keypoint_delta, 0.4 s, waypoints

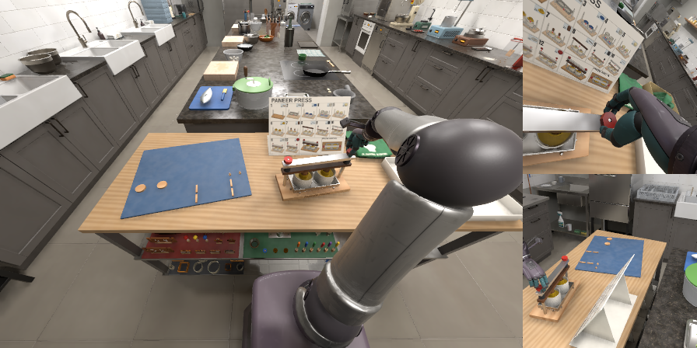R 370 473 552, -1 100 -1, 26 1 97, 25, tips 16 27 124, 24 65 125, 7 68 125, -10 40 61, -21 40 55. Base. Head 0 48. Camera 1511, 0 74 67, 100 0 0

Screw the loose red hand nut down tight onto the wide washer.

R501500498486500529514499474t503537484i497481493m498477490r500501495l500501497 B500500500
